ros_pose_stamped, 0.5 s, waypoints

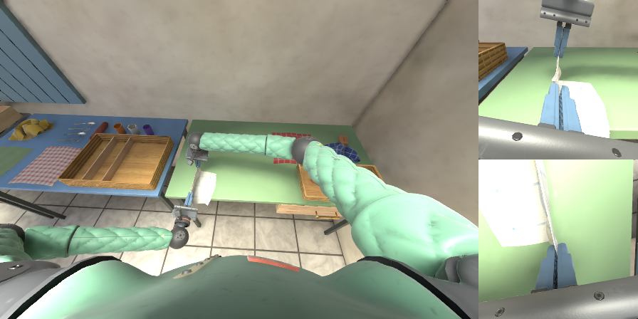R 688 248 897, 1 18 -98, 5 98 18, 2. L 498 259 891, 100 -5 -7, -6 -97 -22, 2. Base. Head 0 52. Camera 138 6 1667, 61 0 -79, 0 -100 0
right_pose: {position: {x: 0.6881, y: 0.2478, z: 0.8969}, orientation: {x: 0.024, y: 0.996, z: 0.088, w: 0.002}}
right_gripper: {position: 0.0018}
left_pose: {position: {x: 0.4985, y: 0.2588, z: 0.8915}, orientation: {x: -0.725, y: 0.100, z: -0.678, w: 0.059}}
left_gripper: {position: 0.0018}
base: {forward: 0.0000, left: 0.0000, turn_left: 0.000}
head: {pan: 0.001, tilt: 0.908}

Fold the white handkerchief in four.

right_pose: {position: {x: 0.6835, y: 0.2177, z: 0.8724}, orientation: {x: 0.023, y: 0.979, z: 0.202, w: 0.002}}
right_gripper: {position: 0.0004}
left_pose: {position: {x: 0.4943, y: 0.2320, z: 0.8678}, orientation: {x: -0.708, y: 0.189, z: -0.664, w: 0.147}}
left_gripper: {position: 0.0002}
base: {forward: -0.0002, left: 0.0002, turn_left: 0.000}
head: {pan: 0.003, tilt: 0.908}
